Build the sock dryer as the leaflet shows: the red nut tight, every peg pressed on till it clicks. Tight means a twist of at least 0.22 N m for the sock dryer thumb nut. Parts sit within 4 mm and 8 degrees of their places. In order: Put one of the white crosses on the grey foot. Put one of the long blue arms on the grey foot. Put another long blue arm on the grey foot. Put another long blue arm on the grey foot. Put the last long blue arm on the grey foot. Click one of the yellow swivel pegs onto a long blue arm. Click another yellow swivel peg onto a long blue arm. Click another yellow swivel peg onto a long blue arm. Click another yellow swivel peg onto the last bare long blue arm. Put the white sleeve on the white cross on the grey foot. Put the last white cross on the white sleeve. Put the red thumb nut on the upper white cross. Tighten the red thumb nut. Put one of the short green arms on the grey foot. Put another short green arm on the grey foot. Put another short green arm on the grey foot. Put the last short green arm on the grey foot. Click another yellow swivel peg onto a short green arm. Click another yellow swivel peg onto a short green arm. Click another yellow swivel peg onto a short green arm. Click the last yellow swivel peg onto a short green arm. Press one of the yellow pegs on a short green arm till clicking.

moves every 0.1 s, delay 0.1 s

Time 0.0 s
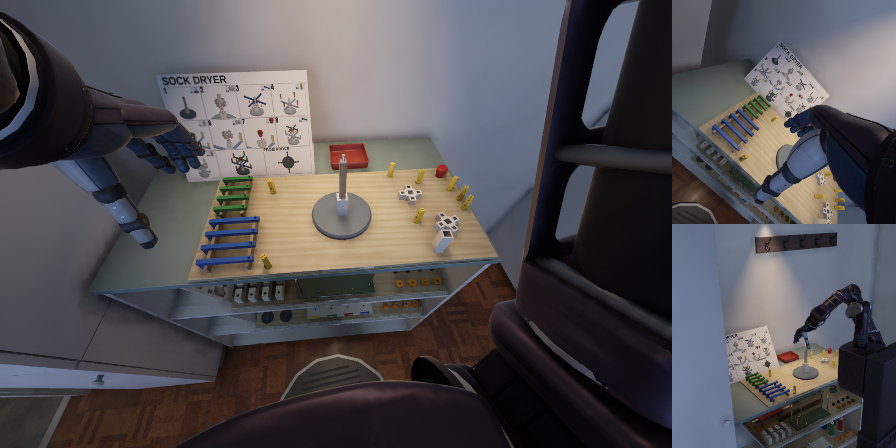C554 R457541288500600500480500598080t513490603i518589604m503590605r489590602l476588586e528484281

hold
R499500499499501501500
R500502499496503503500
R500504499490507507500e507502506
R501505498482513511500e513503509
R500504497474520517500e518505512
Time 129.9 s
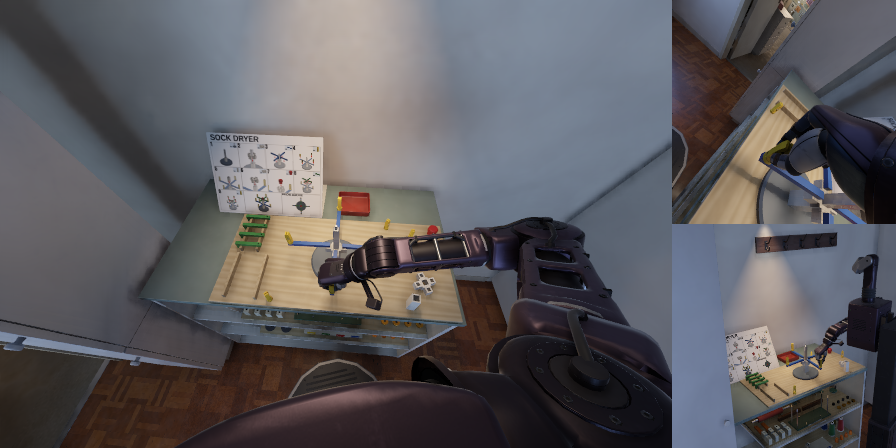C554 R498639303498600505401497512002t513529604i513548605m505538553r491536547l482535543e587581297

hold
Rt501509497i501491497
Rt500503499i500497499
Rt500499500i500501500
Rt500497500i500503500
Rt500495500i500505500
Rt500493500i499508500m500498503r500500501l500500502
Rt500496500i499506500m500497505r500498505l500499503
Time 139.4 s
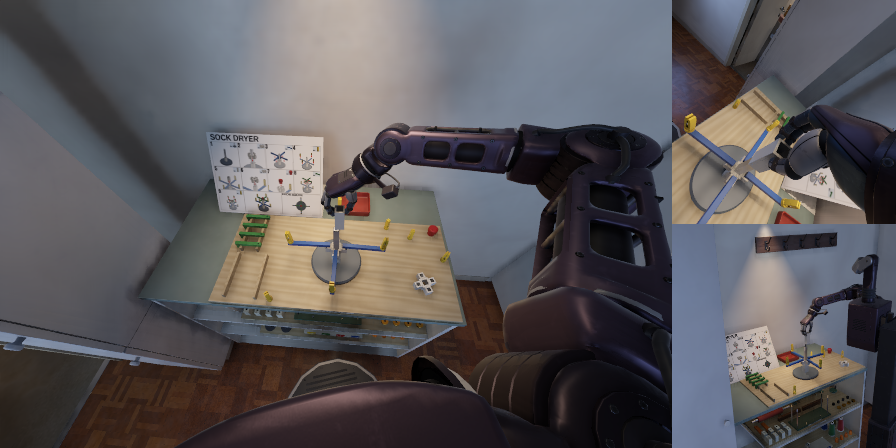C554 R501604338500600500400500507019t513523604i520555605m506554605r492534548l482534543e582548308

hold
hold
hold
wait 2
R499501498
hold
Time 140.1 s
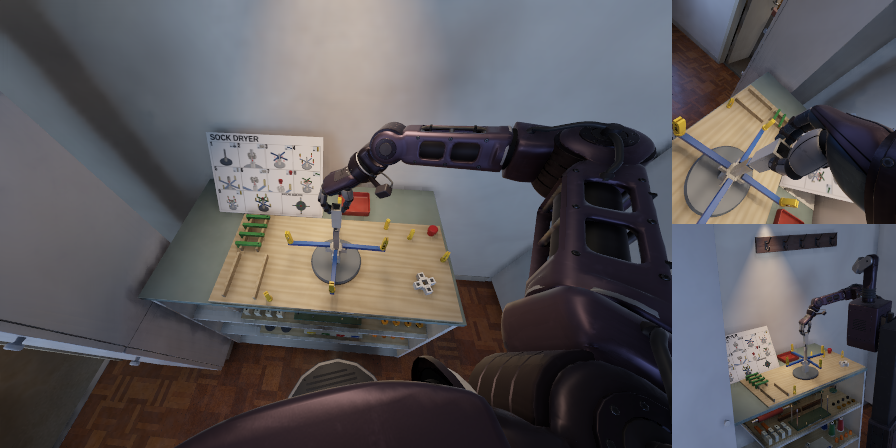C554 R501604338499600500400499508019t513523604i520555605m506554605r492534548l482534543e582548308

hold
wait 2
R499501499
R499503499
R499505499
R499505499500499500500
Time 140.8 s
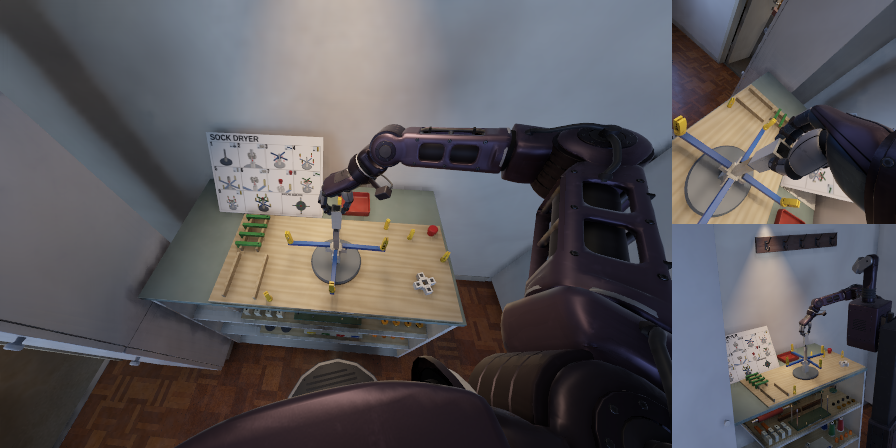C554 R501606338500600500400500507019t513523604i520555605m506554605r492534548l482534543e582548308

R498505499
R498505498500499501500
R499506498501499501500
R499506499
R499505499
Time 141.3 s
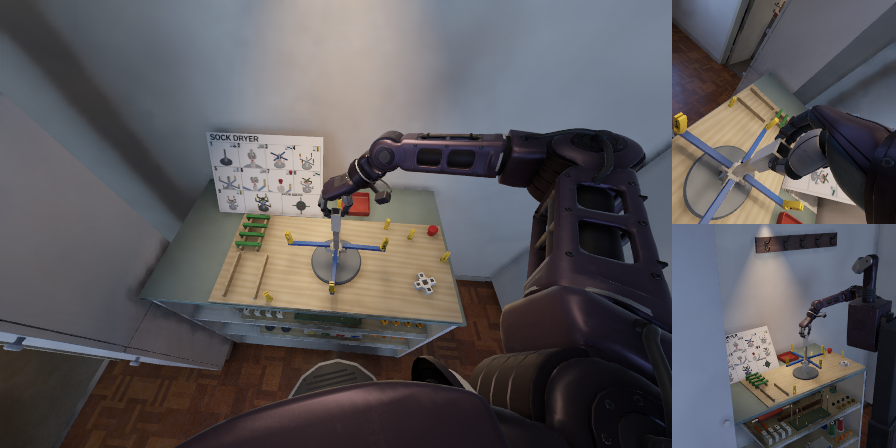C554 R501608338498600501400498506019t513523604i520555605m506554605r492534548l482534543e582550309

R499505499
R499506499
R499506499
R499504499
R499502499
